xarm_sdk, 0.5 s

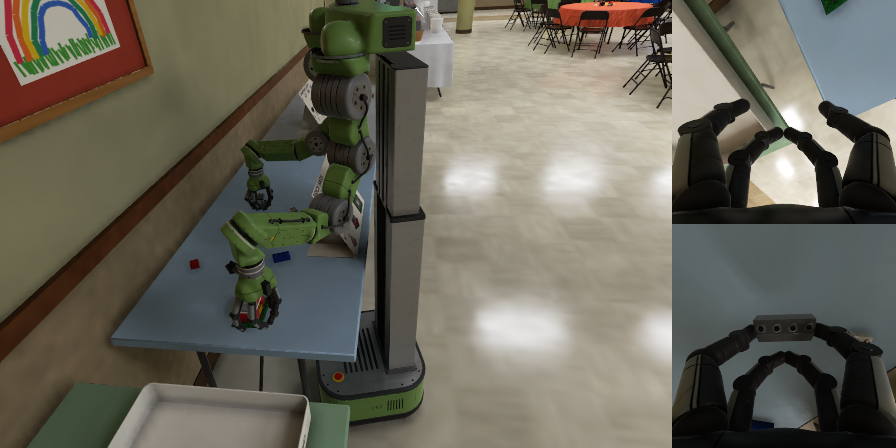R 380 -353 831, 0 -1 -100, -90 -44 0, 57, tips 18 -35 146, 18 38 146, -18 5 146, -18 -4 146. L 335 462 976, 0 0 -100, -72 -69 0, 76, tips 18 46 147, 18 -46 146, -18 -8 147, -18 8 147. Base. Camera 205 1171 1680, -8 -84 -54, -99 13 -6
right.set_servo_cartesian([380.3, -352.6, 831.3, 179.8, -0.6, -63.7])
right.set_gripper_position(384)
right.move_thumb(18.4, -35.1, 146.2)
right.move_index(18.4, 37.9, 146.4)
right.move_middle(-18.4, 5.2, 146.4)
right.move_ring(-18.4, -4.2, 146.3)
left.set_servo_cartesian([334.8, 462.4, 975.6, -179.9, -0.2, -46.0])
left.set_gripper_position(515)
left.move_thumb(18.1, 46.2, 146.7)
left.move_index(18.4, -46.2, 146.4)
left.move_middle(-18.4, -8.0, 146.6)
left.move_ring(-18.4, 7.6, 146.9)
base.move(0.0, 0.0, 0.0)

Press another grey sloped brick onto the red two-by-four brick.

right.set_servo_cartesian([417.3, -216.7, 841.7, 180.2, -0.1, -22.2])
right.set_gripper_position(285)
right.move_thumb(18.4, -9.2, 138.7)
right.move_index(18.4, -0.4, 134.1)
right.move_middle(-18.4, -29.7, 123.3)
right.move_ring(-18.4, 29.8, 122.7)
left.set_servo_cartesian([334.7, 462.3, 975.7, -179.9, -0.2, -46.0])
left.move_thumb(18.1, 46.1, 146.7)
left.move_index(18.4, -45.9, 147.0)
left.move_middle(-18.4, -7.9, 146.5)
left.move_ring(-18.4, 7.5, 146.8)
base.move(-0.1, 0.1, 0.0)
